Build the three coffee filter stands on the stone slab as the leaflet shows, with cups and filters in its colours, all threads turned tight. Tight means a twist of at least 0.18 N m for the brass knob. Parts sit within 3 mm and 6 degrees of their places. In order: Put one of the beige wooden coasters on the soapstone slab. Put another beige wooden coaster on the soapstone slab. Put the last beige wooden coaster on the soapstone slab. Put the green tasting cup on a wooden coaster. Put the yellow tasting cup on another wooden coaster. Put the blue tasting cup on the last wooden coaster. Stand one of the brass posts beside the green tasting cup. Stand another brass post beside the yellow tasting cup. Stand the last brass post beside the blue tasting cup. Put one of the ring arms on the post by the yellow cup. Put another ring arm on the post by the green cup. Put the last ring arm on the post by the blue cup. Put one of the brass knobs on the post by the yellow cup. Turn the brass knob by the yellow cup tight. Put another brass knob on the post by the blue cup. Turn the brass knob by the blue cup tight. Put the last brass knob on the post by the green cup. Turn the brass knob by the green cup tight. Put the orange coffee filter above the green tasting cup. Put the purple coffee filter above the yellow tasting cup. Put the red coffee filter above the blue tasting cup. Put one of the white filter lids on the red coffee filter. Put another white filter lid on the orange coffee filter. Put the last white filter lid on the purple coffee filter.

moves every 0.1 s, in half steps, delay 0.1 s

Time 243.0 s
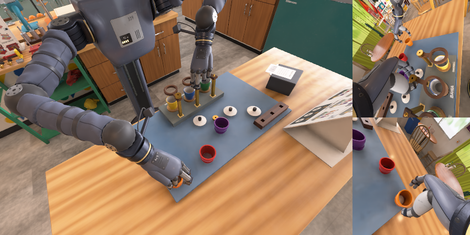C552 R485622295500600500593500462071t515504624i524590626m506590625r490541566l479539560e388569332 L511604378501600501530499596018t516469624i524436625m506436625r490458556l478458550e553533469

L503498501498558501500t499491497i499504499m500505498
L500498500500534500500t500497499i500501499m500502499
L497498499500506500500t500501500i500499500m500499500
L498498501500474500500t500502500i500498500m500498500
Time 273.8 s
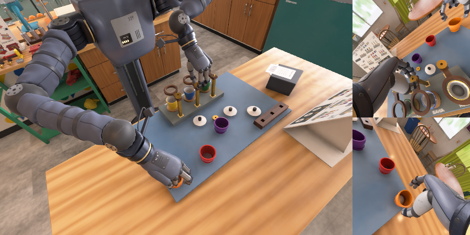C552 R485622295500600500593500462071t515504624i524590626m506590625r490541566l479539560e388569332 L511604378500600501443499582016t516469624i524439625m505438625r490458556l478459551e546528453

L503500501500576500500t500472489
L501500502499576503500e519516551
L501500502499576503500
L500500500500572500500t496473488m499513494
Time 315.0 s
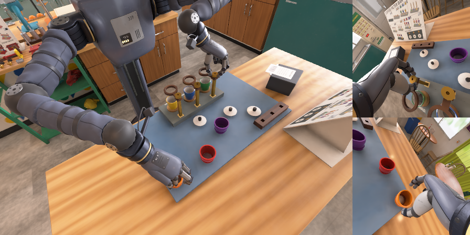C552 R485622295500600500593500462071t515504624i524590626m506590625r490541566l479539560e388569332 L530604391500600500401500517020t515472625i524438625m506436626r490460566l479461560e554546459

L500500500
L500500500500506500500i499504499r500500497
L500500500500526500500r500500497l501499498
L501502502500552500500m500508497l501499498e511496549
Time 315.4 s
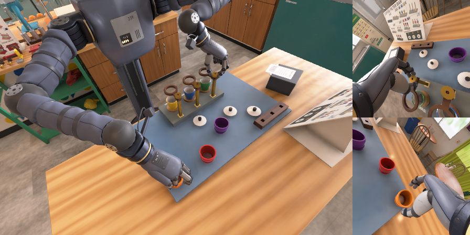C552 R485622295500600500593500462071t515504624i524590626m506590625r490541566l479539560e388569332 L530604391500600500402500521018t515470625i523438625m506437626r490460562l479461557e554546459

L501502502501578502500t500487496i500505498r500500497l501499498
L501500502501594502500r500500497l500500498
L502502503500600500500t500485495i499506498m499508497l500500498e515516604
L502502503498600501500t499484495m499509497r500499497l500500498
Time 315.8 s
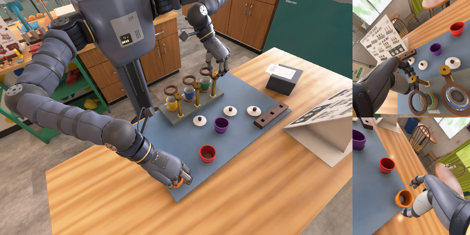C552 R485622295500600500593500463071t515504624i524590626m506590625r490541566l479539560e388569332 L530604391500600501439499579017t516470624i524439625m507437626r490460559l479460554e558547479

L501500502498594501500l500499498e502512577
L500500500498588501500
L502500499499584503500
L503500501499580503500t499485496r499499499l500499499
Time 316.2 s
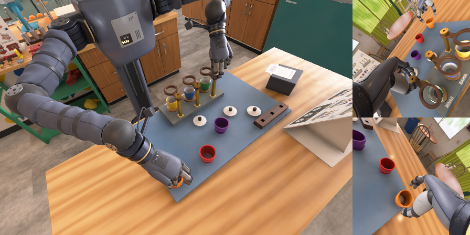C552 R485622295500600500593500462071t515504624i524590626m506590625r490541566l479539560e388569332 L530604392501600501494499600017t516470624i523438625m506437626r490459557l479459552e558549490

L503500501498578501500
L502500499498578501500
L502500499501580502500e506536465
L502502499501586502500
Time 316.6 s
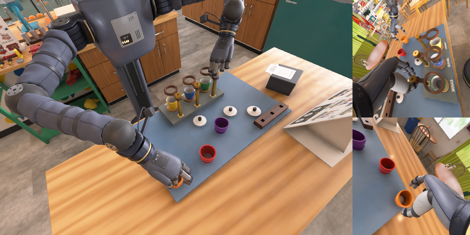C552 R485622295500600500593500462071t515504624i524590626m506590625r490541566l479539560e388569332 L531604392501600500550499586017t516470625i523438625m506437626r490458556l478458551e558553490

L502502499501594502500
L500500500500590500500
L499500498500576500500t498486496m500508497r500499500e493506435
L499500498500548500500t499493498i500503499m500504498
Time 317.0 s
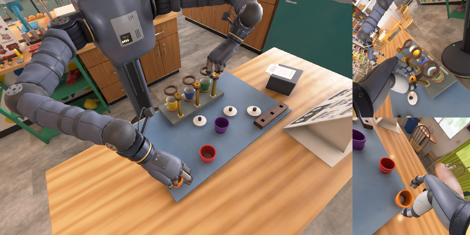C552 R485622295500600500593500462071t515504624i524590626m506590625r490541566l479539560e388568332 L531604392500600500593500538017t516470625i523439625m506437626r490458556l478458551e559559477

L500500500t500501500i500499500m500499500r500501500
L501500502502482499500t500502500i500498500m500498500r500501500
L501500502502452499500t500503500i500497500m500497500
L501502502500426500500t500503500i500496500m500496500e505490562
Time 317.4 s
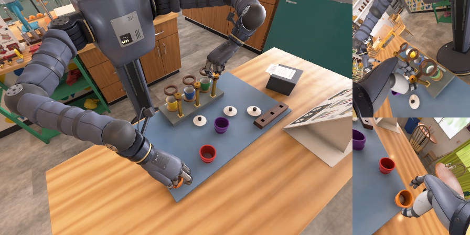C552 R485622295500600500593500463071t515504624i524590626m506590625r490541566l479539560e388569332 L531604391500600501594500535021t515472625i523437625m506435626r490458556l478458551e559559473

L501500502499410498500t500507500i500491501m500492500r500501502l500501502
L498498501499404498500r500501506l500501503e499472567
L497498502497412499500i500495500l501502506
L497498499498420501500l500501504
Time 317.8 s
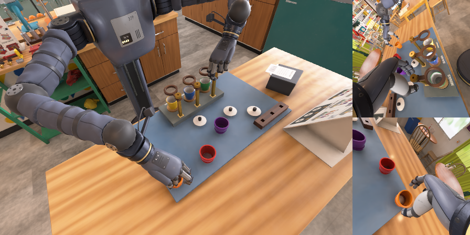C552 R485622295500600500593500463071t515504624i524590626m506590625r490541566l479539560e388569332 L531604392500600501553499585035t515478625i523428626m506428626r490460560l478459553e559556487

L497498499500422500500r500500502l500500503e497478520
L499500498500422500500i500499500m500500499r500500502l500500502
L499500498500422500500r500500502e499474489
L497500499500420500500r500500502
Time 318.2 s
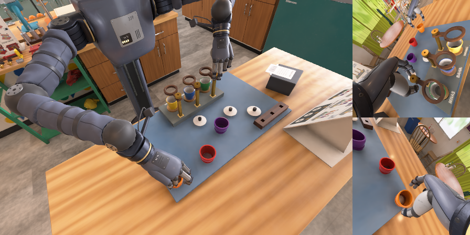C552 R485622295500600500593500462071t515504624i524590626m506590625r490541566l479539560e388569332 L530604392500600501490499599037t515479625i523427625m506427625r490460564l478460558e558550490

L500498500499412498500r500500502l501500501
L499498498499404498500r500500502
L499500498500394500500l500501501e490476400
L499500498502388499500t500495499i500503500m500503500l500501501
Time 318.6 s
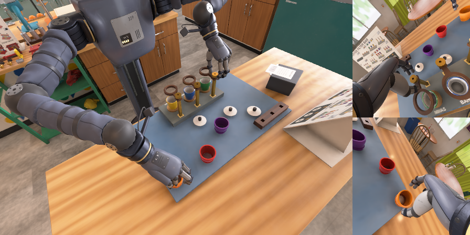C552 R485622295500600500593500462071t515504624i524590626m506590625r490541566l479539560e388569332 L530604392499600500435500576037t515479625i523427625m506427625r490460566l479460559e558547482

L501500497502400499500t500487499i500511500m500511500e478484395
L499500498502422499500t500487500i500512500m500511500
L498500501502454499500t500490500i500511500m500511500
Lt500498499i500500499m500500499
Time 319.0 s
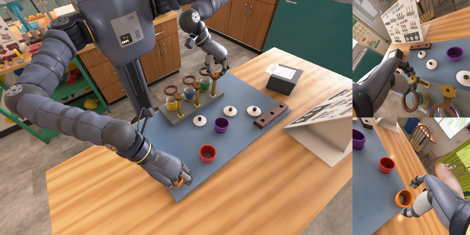C552 R485622295500600500593500462071t515504624i524590626m506590625r490541566l479539560e388569332 L530604391500600499402500520020t515471625i524437626m506435626r490460566l478461560e555544461

Lt501492497i499500499m500502498r500500497l501500498
L501502502503500501500t502486495i499502498m500504497
L500500500t502488496i499504498r500500497l501500497
Lt502488496i499507498m500508497r500500497l501500497
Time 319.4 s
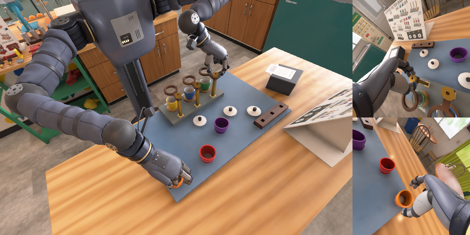C552 R485622295500600500593500462071t515504624i524590626m506590625r490541566l479539560e388569332 L530604391500600500401500517018t515468624i524436625m506435625r490460564l479461558e554544459

Lt501489497
Lr500500497l500500498
Lt501490498i499505499m500507498r500500497l500500498
L500498500t501492498i500504499m500505498l500500498
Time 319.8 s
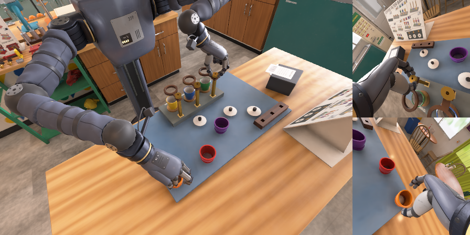C552 R485622295500600500593500462071t515504624i524590626m506590625r490541566l479539560e388569332 L530604391500600501401500517018t515469624i523437625m506436625r490460560l479461555e554544459

Lr500499497l500499498
Ll500499498
L501498502i499503499
hold
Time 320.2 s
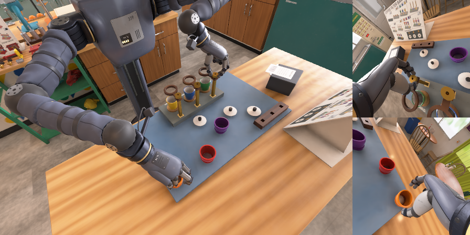C552 R485622295500600500593500462071t515504624i524590626m506590625r490541566l479539560e388569332 L530604391500600501401500517018t515470624i524437625m506436625r490459557l479460552e554544459

L500498500500510500500t501486496i499506499m499507498r500498499l500499499
L500498500500530500500t502481493i499509497m499510496
L499500503500550500500t502480493e514500549
L500500504498568501500i498510497m500511496l500499500
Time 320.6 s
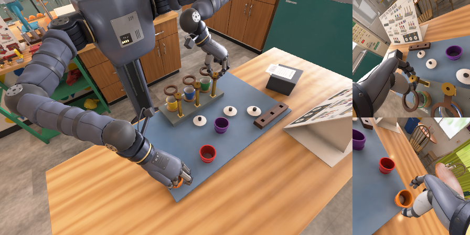C552 R485622295500600500593500462071t515504624i524590626m506590625r490541566l479539560e388569332 L530604391500600501405500532017t516468624i524437625m506436625r490458556l478459551e555544461

L499498503498580501500t501479493m500511496e517510584
L501498502500586500500t501477491i498512496m500513495
L500498500500586500500t501474489i498513495m500514494
L500500500498584501500t501473489i498514495e504512576
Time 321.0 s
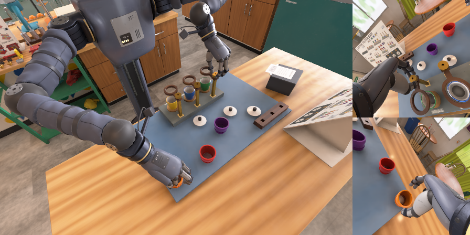C552 R485622295500600500593500463071t515504624i524590626m506590625r490541566l479539560e388568332 L530604392500600501440499580016t516468624i524438625m506437625r490457556l478458551e558546478

L501498502498584501500
L501498502499582503500
L502498499499580503500
L502498499499578503500
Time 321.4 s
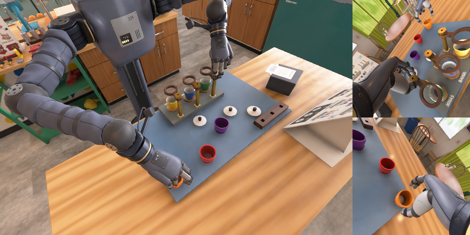C552 R485622295500600500593500462071t515504624i524590626m506590625r490541566l479539560e388569332 L530604392501600501497499600016t517468624i525438625m506437625r490457556l478458551e558549490

L502498499499578503500
L500500500499582503500
L500500500501584502500
L500498500501584502500t496473488
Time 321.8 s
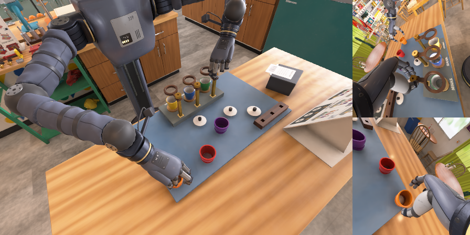C552 R485622295500600500593500462071t515504624i524590626m506590625r490541566l479539560e388569332 L531604392501600500554499584015t520468624i524438625m506438625r490457556l478458551e558552489

L500498500501582502500e501512440
L500498500499572503500t493473489
L500498500498554501500
L499498503500530500500t490474489i497516495m500511495
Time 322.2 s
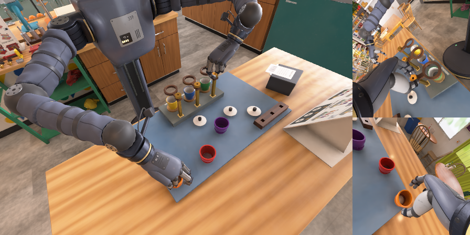C552 R485622295500600500593500462071t515504624i524590626m506590625r490541566l479539560e388568332 L531604391499600500590501543014t523467623i524436625m506439624r490457556l478458551e559556478

L499498503
Lt487475489
L499498503502496499500
L499498503502476499500t486475489i498517494e501488518
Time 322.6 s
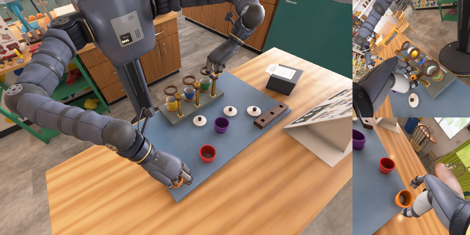C552 R485622295500600500593500462071t515504624i524590626m506590625r490541566l479539560e388568332 L531604391500600500593500537014t524466623i523436626m505439625r490457556l478458551e559556475

L499498503500456500500
L501498502500448500500t486475489
L500498500500452500500t492481493i499511497m500509497
L500498500499470498500t500494499i499502500m500504499
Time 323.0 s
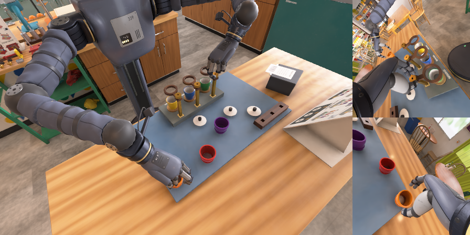C552 R485622295500600500593500463071t515504624i524590626m506590625r490541566l479539560e388569332 L531604392499600501576500564015t517467624i524438625m506437625r490457556l478458551e559555482

L500500500499488498500t505500500i500498501m500501500
L500500500500496500500t505501499i499496500m500500499
Lt503502499i500495500m500498499
L500500500t501504499i500495499m500496499
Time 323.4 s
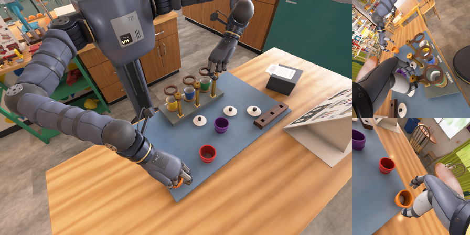C552 R485622295500600500593500462071t515504624i524590626m506590625r490541566l479539560e388569332 L531604392500600500569500572020t521470624i524435626m506436625r490457556l478458551e559554485

Lt497510501i500493500m500490500r500502504l500500503
Lt496508501m500493501r500501504l501502505
Lt495505501r500503504l501503504
R500504500 L500494500t497501500i500500499m501501500r500501505l501502504
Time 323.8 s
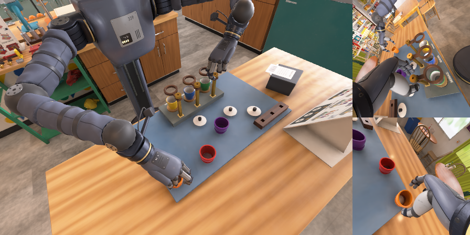C552 R485622295500600500593500462071t515504624i524590626m506590625r490541566l479539560e388569332 L531604392500600500569500572036t518478625i524428626m506427625r490459560l478459555e559554485

R500516500 L502472499t498500500i500501500l500500503
R501528502 L514456492500498500500t499496500i500504500m501504500r500500504l500500503
R500528500 L546468472500494500500t499494499i500502500m500502499e498482480
R500522500t500506500i500496500m500495500 L577490453500490500500t499497500i500503500m500503500
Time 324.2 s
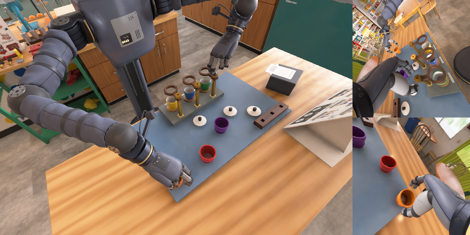C552 R485626295500600500593500463071t515504624i524590626m506590625r490541566l479539560e388570332 L533598390500600500569500573032t516477625i524430626m507430625r490460565l479461559e559553485

R502514499t500512500i500489500m500488500 L594508443500486500500t500496499i500502499
R502510499t500512500i500488500m500488500 L599518440500486500500t500501500i500499500m500499500
Rt500502500i500499500m500499500 L599522440500486500500i500501500m500501500e492508433
Rt500505500i500501500m500500499r500500499l500500498 L594528443499486498500
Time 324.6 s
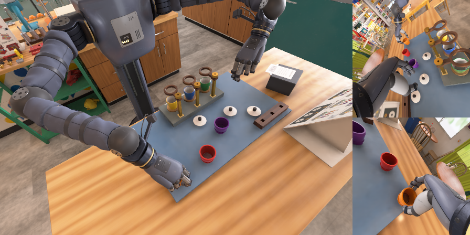C552 R485629295500600500593500462053t515512624i524580626m506580625r490541566l479539560e389572332 L554600378499600500561500579028t515474624i524431625m507431625r490460565l479461559e558553474

Rt501511499i499499500m500498499r500500497 L578548452499488498500i500501500m500501500
Ri499496499m500496499l501500497 L558572465499490498500
Rt501511499i500494499m500493499r500500497 L540584478501494497500
Rt500511499i500493499m500492499r500500497l501501497 L526584485501496497500
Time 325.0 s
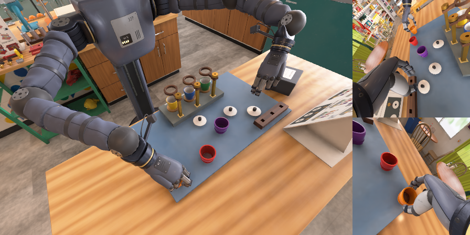C552 R485629295500600500593500462052t515514624i523582625m506582625r490540563l479539557e389572332 L569611369499600500554500584028t515475624i524432625m506432625r490460565l479461559e556559461

L512576493499498498500e494532481
Rr500500497l500500498 L503562498
Ri499495500r500500497l500500498 L502540499
L500524500
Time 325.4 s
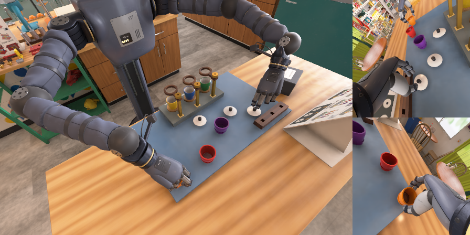C552 R485629295500600500593500462052t515514624i524581625m506581625r490540560l479539554e389572332 L572627367499600500553500585028t515475624i524432625m506432625r490460566l479461559e554566456

L500510500
Rr499501498l500501498 L500504500
hold
hold
R500496500
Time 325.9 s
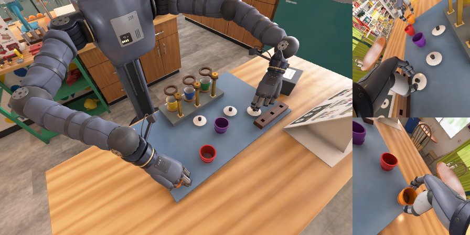C552 R485629295500600500593500463052t515514624i524581625m506581625r490541557l479541552e389572332 L572629367500600500553500585028t515475624i524432625m506432625r490460566l479461559e554568455

R501474502r500502499l500501499
R502446503
R502416512
R506398524e495450496
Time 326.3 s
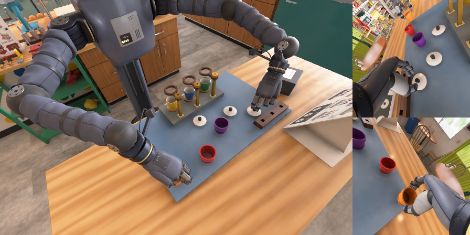C552 R485622295500600500593500462052t515514624i524581625m506581625r490543556l478541551e388570332 L572629367500600500553500585028t515475624i524432625m506432625r490460566l479461559e554568455

R515392542e496446497
R522400559500498500500e506454499
R528416574500496500500e512460500
R531430588500494500500e519464501
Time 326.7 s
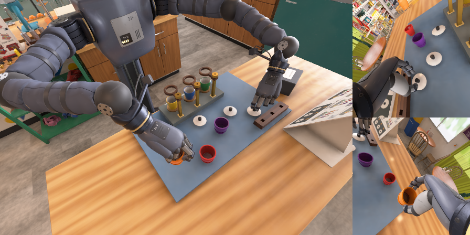C552 R490598308500600499593499464052t515514624i524581625m506580625r490543556l478542551e388557331 L572629367500600500553500585028t515475624i524432625m506432625r490460566l479461559e554568455

R534444598e524466502
R537456603501496502500
R537470607501494502500
R538478609500494500500
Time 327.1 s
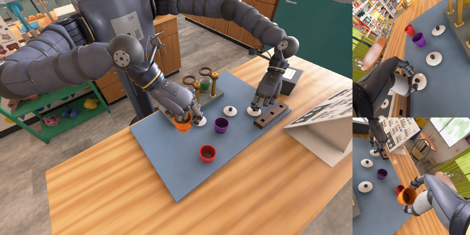C552 R496589327500600499594500466052t515514624i524581625m506580625r490543556l478542551e393552332 L572629367500600500553500585028t515475624i524432625m506432625r490460566l479461559e554568455

R539488611502494499500
R539494611502494499500e554480511
R539498611500494500500
R539500611500494500500t499512499i500495500
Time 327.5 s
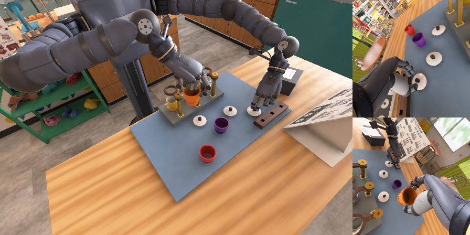C552 R505586351500600500596500471052t515514624i524581625m506580625r490543556l478542551e403548334 L572629367500600500553500585028t515475624i524432625m506432625r490460566l479461559e554568455

R538502614
R539502611500496500500e573484528
R539506611500494500500e577484535
R538508609500494500500e577488539
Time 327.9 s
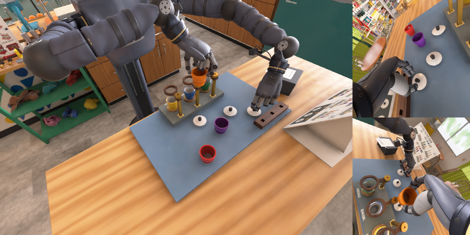C552 R514587379500600499597500475052t514514625i524580626m506581625r490543556l478542551e423544341 L572629367500600500553500585028t515475624i524432625m506432625r490460566l479461559e554568455

R535514604500494500500e574496541
R531516593502496499500e566500541
R525520573502496499500
R518520552
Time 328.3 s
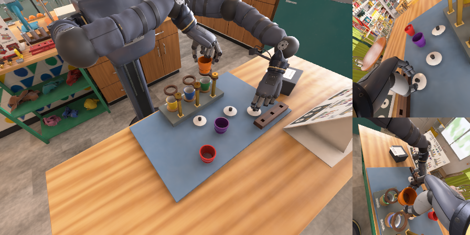C552 R520590398500600500597500478052t514514625i524580626m506581625r490543556l478542551e434544348 L572629367500600500553500585028t515475624i524432625m506432625r490460566l479461559e554568455

R510518531
R504514516t502512498
R501508506
hold
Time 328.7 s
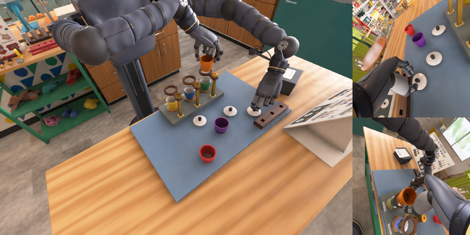C552 R522594404500600500598500478052t514514624i524581626m506581625r490543556l478542551e440545352 L572629367500600500553500585028t515475624i524432625m506432625r490460566l479461559e554568455

R498500501
hold
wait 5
R499500498
R496500497
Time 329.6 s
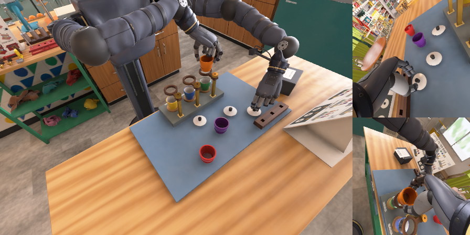C552 R522594404500600500598500478052t515514624i524581626m506581625r490543556l478542551e440546352 L572629367500600500553500585028t515475624i524432625m506432625r490460566l479461559e554568455

R497504499
R497506499
R498508501
R500508500
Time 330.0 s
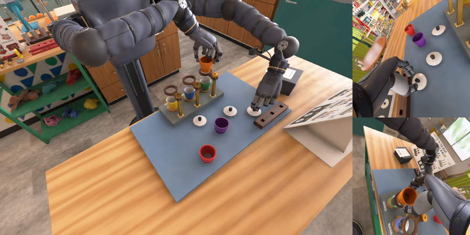C552 R522595404500600500598500478052t515514624i524581626m506581625r490543556l478542551e440546351 L572629367500600500553500585028t515475624i524432625m506432625r490460566l479461559e554568455

R500510500
R500510500
R498510501
R498510501
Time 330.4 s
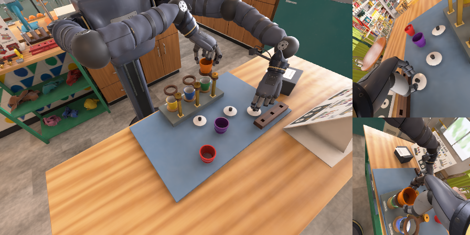C552 R522598404500600500598500478052t515514624i524581626m506581625r490543556l478542551e440548351 L572629367500600500553500585028t515475624i524432625m506432625r490460566l479461559e554568455

R500508500
hold
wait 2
Rt500506500i499497500m500497500
Rt500499500i500499500m500499500
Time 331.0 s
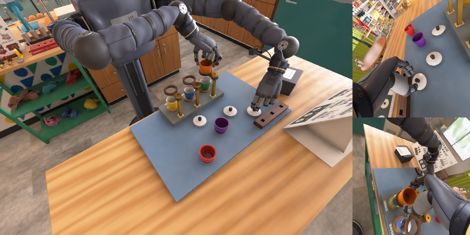C552 R522599404500600500598500478053t515513624i524581626m506581625r490543556l478542551e440548351 L572629367500600500553500585028t515475624i524432625m506432625r490460566l479461559e554568455

Rt500498500i500502500m500501500
Rt500498500i500503500m500503500
Rt500497500i500505500m500504500
Rt500492500i500508500m500508500r500499502l500499501
Ri500506500r500497503l501498505
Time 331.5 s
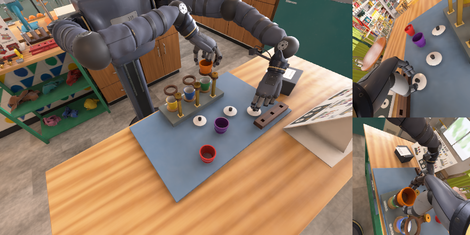C552 R522599404500600500598500478060t515510624i524585626m506584625r490543556l478542551e440548351 L572629367500600500553500585028t515475624i524432625m506432625r490460566l479461559e554568455

Rr500498506l500499504
Rr500499504l501498504
Rl500499504
Rr500500502l501499504
